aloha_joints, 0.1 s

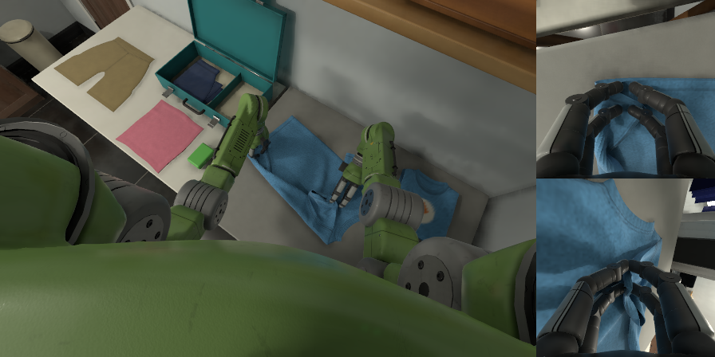R joints 7 -4 66 8 118 160 -59, 330 -193 809, -70 23 -67, -63 22 74, 0, tips 19 -1 147, 18 8 147, -18 10 148, -18 -7 148. L joints -9 -18 62 47 143 112 -64, 477 134 799, 0 0 -100, 80 -59 0, 6, tips 18 11 147, 18 -11 146, -18 -11 146, -18 11 147. Torso joints 745. Base. Camera 87 10 1565, 34 7 -94, 20 -98 0
[-0.160, -0.308, 1.089, 0.824, 2.504, 1.951, -1.113, 0.05, 0.018, 0.011, 0.147, 0.018, -0.011, 0.146, -0.018, -0.011, 0.146, -0.018, 0.011, 0.147, 0.126, -0.069, 1.150, 0.143, 2.066, 2.797, -1.024, 0.00, 0.019, -0.001, 0.147, 0.018, 0.008, 0.147, -0.018, 0.010, 0.148, -0.018, -0.007, 0.148, 0.745, 0.000, 0.000, 0.000]

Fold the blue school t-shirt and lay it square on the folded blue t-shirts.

[-0.151, -0.301, 1.082, 0.823, 2.503, 1.952, -1.085, 0.05, 0.018, 0.011, 0.146, 0.018, -0.011, 0.146, -0.018, -0.011, 0.147, -0.018, 0.011, 0.147, 0.126, -0.068, 1.149, 0.142, 2.066, 2.797, -1.024, 0.00, 0.019, 0.025, 0.130, 0.018, -0.030, 0.121, -0.018, -0.030, 0.121, -0.018, 0.032, 0.121, 0.745, 0.000, 0.000, 0.000]
